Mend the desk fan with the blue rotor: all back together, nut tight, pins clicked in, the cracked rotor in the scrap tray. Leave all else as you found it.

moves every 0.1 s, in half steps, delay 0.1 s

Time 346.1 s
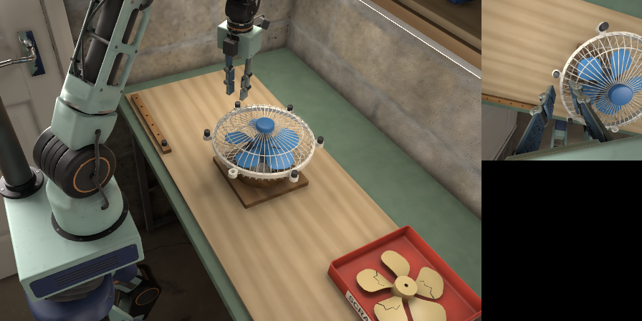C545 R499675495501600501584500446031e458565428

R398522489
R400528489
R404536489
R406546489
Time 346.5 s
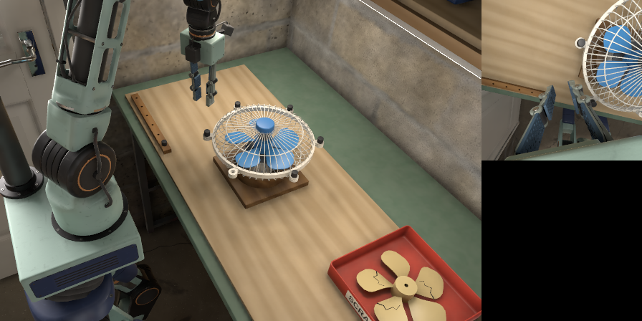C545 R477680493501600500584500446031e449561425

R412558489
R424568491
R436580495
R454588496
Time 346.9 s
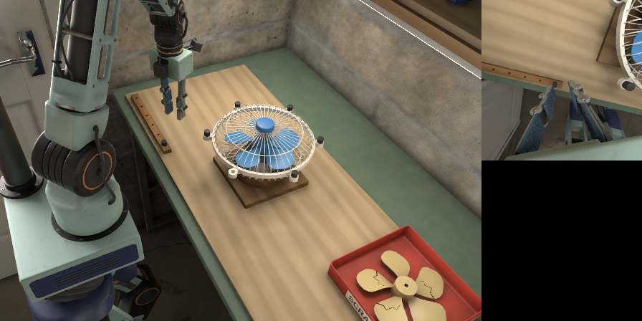C545 R458692491501600500584500446031e444562429

R472580496
R486560496
R496534500
R500514500
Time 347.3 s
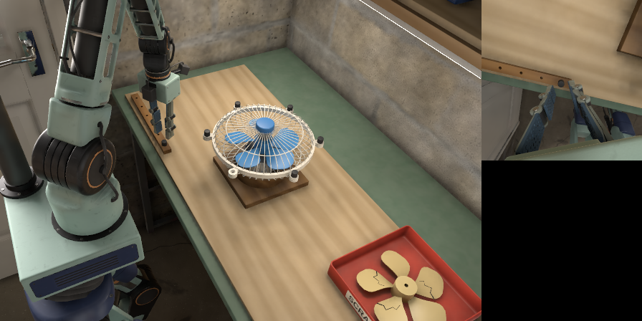C545 R451709491500600500584500446031e445567440

hold
hold
hold
R498514502
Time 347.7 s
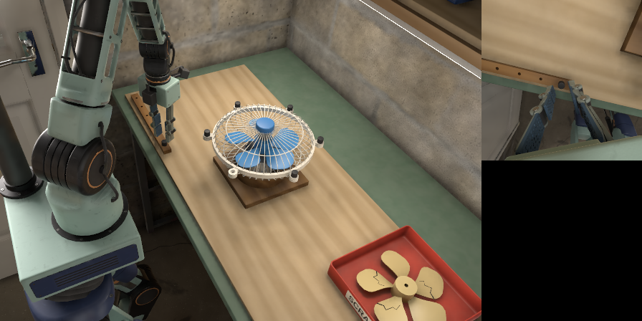C545 R451711491500600500584500446031e445568441

R498526502
R500532500
R500530500
R500520500
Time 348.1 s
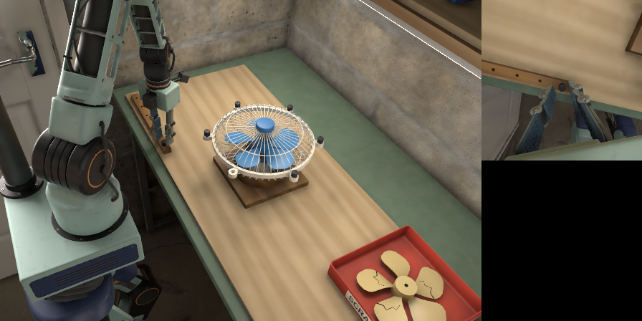C545 R450715491500600500584500446031e446571444

hold
hold
R500498498500500500470
hold
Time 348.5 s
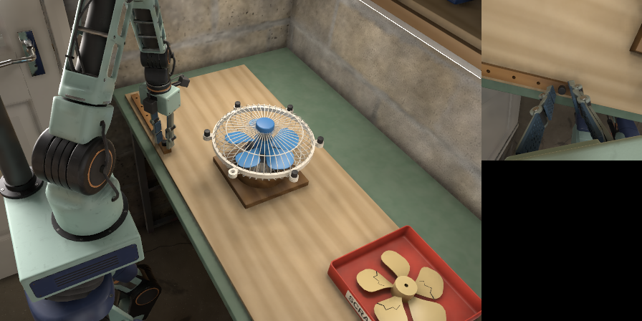C545 R451718491500600500584500446031e446572446

R498500500
hold
hold
hold
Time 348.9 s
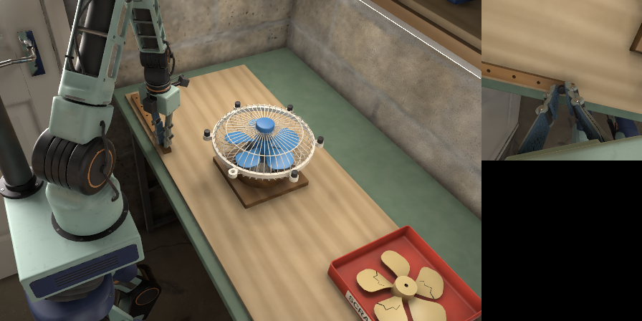C545 R450718491500600500584500446015e446572446

hold
hold
R502482500
R502460498
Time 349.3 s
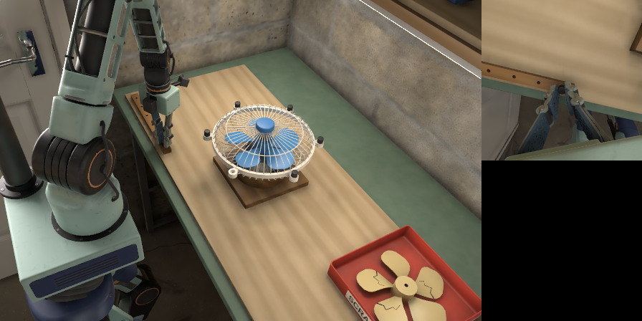C545 R450717491500600500584500446014e446572446

R504430494
R510410488
R522400478
R534404466
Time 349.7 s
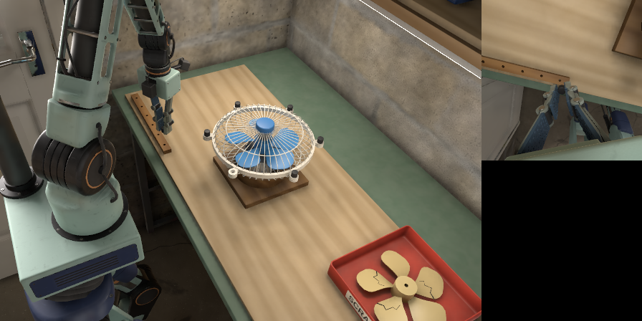C545 R452701489500600501584500446014e444565435

R546414452
R557426441
R565442433
R569452429
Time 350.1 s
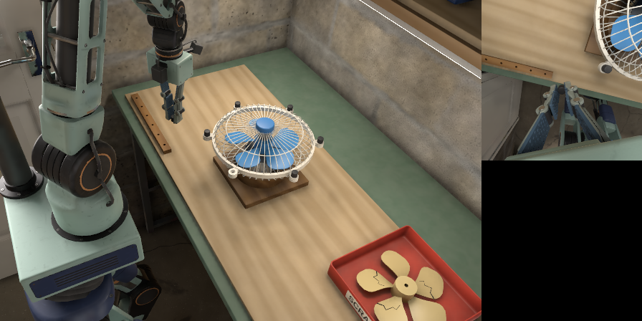C545 R462683478500600501584501446014e441556417

R573462425
R573472425
R577482423
R577488421
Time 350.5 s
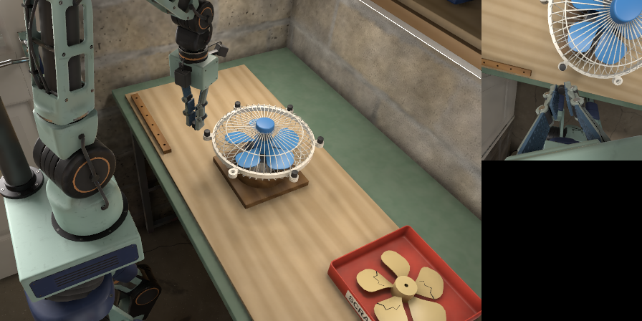C545 R478676462500600501584501446014e437553404

R577492421
R575498423
R573508427
R563520437
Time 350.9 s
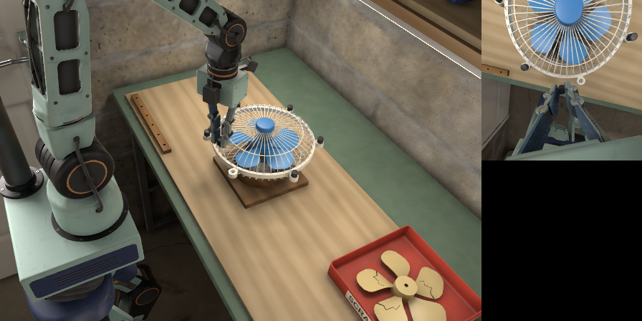C545 R494675445499600501584501446014e437553400

R538532462
R516534484
R502522498
R500508502
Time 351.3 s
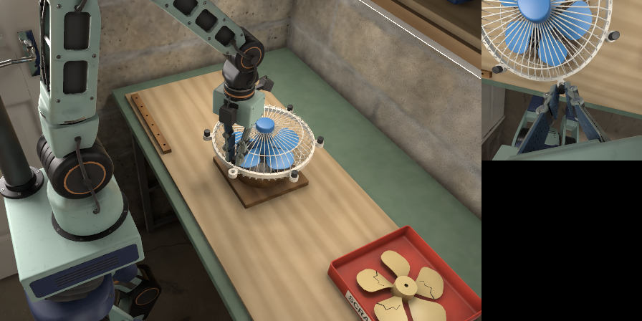C545 R501681437500600500584500446014e443554402

hold
hold
R496506498
R496512496
R496516498
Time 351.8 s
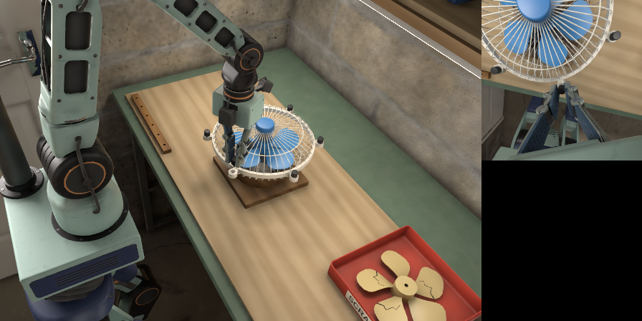C545 R500682437500600500584500446014e443554403

R498514500
R500512500
R500510500
R500510500
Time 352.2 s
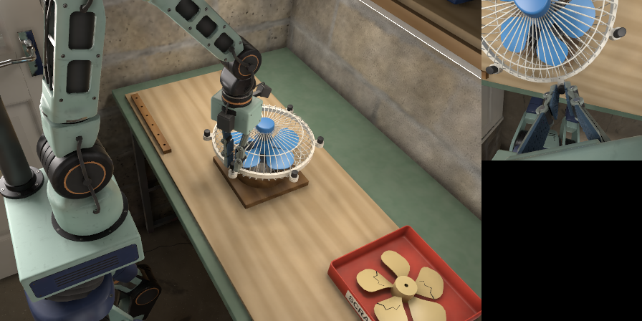C545 R500685437500600500584500446014e445555404

R500510500
R500512500
R500512500
hold
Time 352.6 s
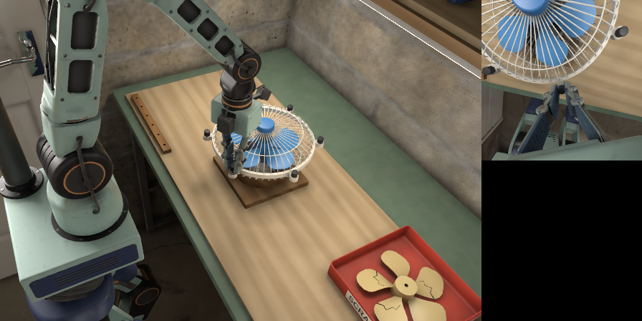C545 R500686437500600500584500446014e446555404

R500508500
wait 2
R500512500
R500514500
R500516500
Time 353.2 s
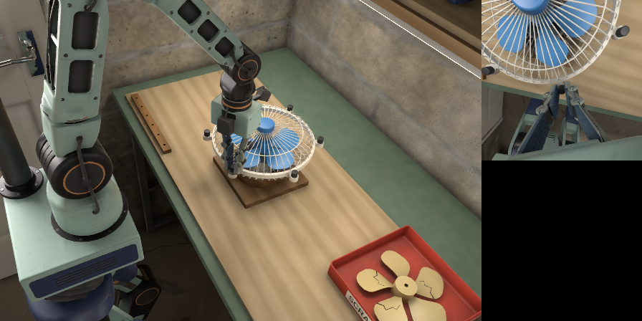C545 R500687437500600500584500446014e446555405

R500520500
R500522500
R500524500
hold
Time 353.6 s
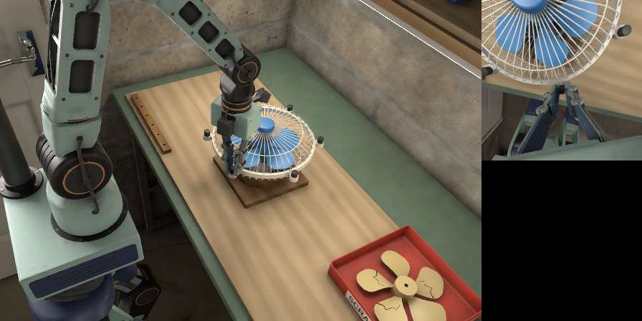C545 R500688437500600500584500446014e447555405

hold
R500512500
R500508500
R500504500
R500500500
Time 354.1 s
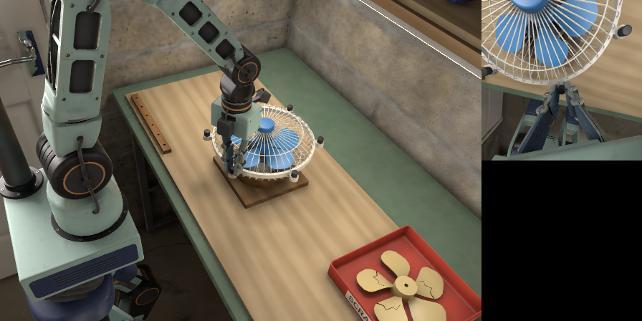C545 R500688437500600500584500446014e447555405

R500498500
hold
hold
R500498500500500500516
hold
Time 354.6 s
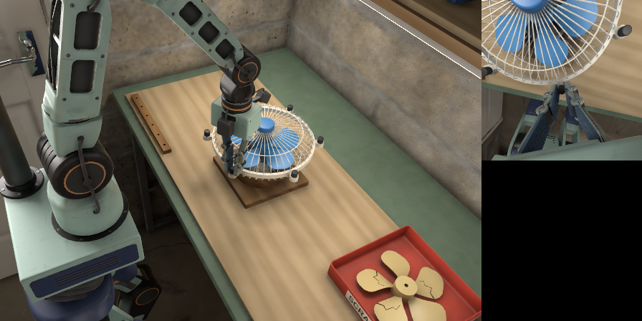C545 R500688437500600500584500446014e447555405

hold
hold
hold
hold
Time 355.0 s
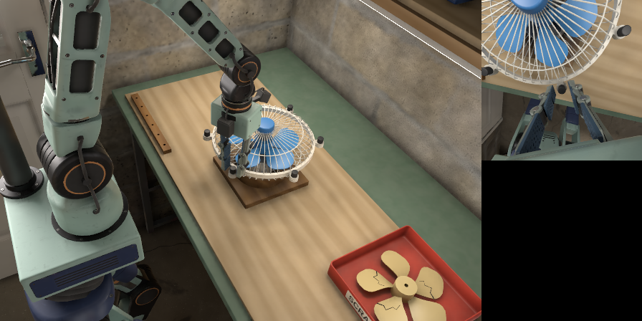C545 R500688437500600500584500446031e447555405

R500492500
R500476500
R502456498500496500500
R504436494500490500500
R516434476500482500540
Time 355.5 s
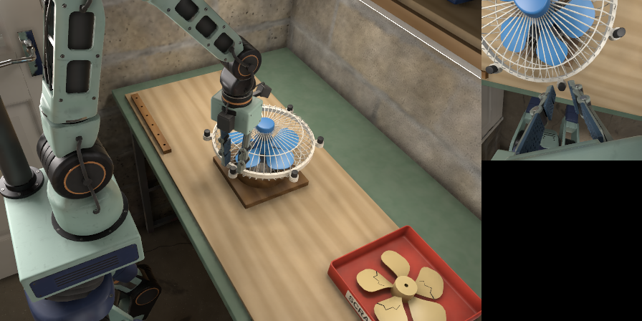C545 R500683437500600500585500447031e443554403

R532448448500476500540
R547466426500474500540
R553478414498472502540
R555486411498472500540
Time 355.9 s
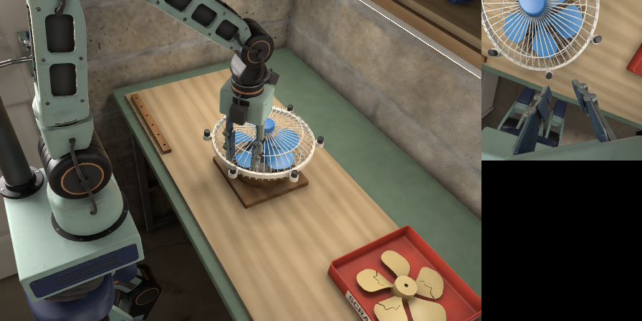C545 R506671427500600501592500461053e438553397

R555492411498472500540
R555496411500472500540
R555498409500470498540
R553500414498472498529
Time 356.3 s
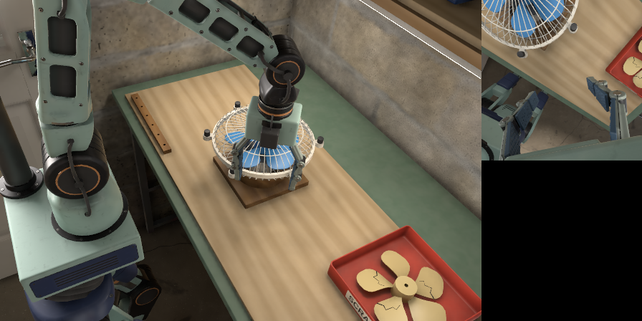C545 R518669407499600501598501482110e443554396

R553500416498472498500
R545506430498478500500
R530512450498486500500
R516510474498492498500
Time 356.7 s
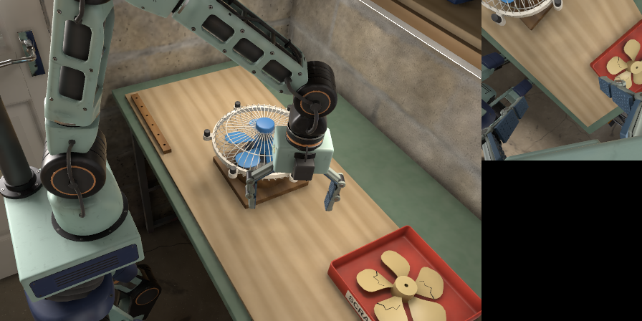C545 R528669389499600501600501501138e452556395

R506504490
hold
hold
hold
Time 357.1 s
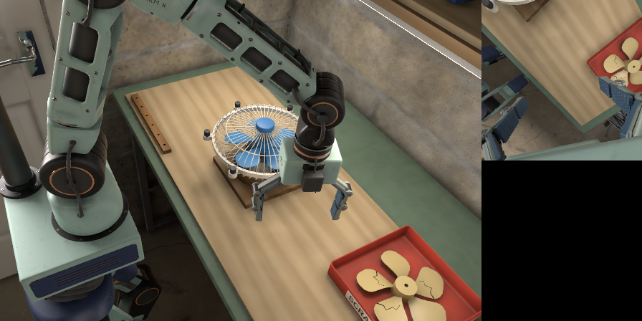C545 R530670385500600500600500505138e454556395

hold
hold
hold
hold
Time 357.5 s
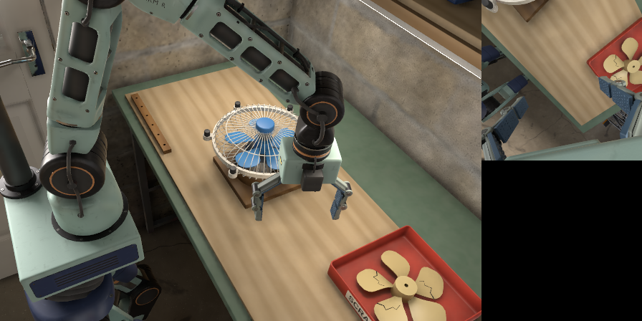C545 R530670386500600500600500505138e454556395

hold
hold
hold
hold
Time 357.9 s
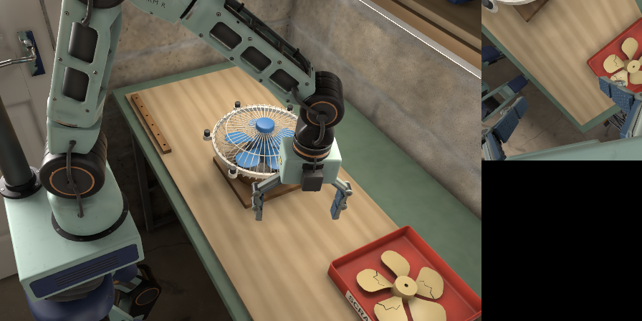C545 R530670386500600500600500505138e454556395

done
